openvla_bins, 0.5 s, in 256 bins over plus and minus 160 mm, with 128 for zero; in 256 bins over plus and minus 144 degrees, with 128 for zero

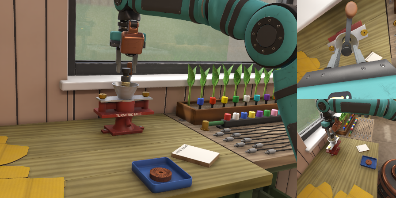R -74 -99 1084, -7 97 23, 97 1 24, 40. Camera 372, 7 -97 -23

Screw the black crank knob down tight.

128 128 128 127 138 130 1
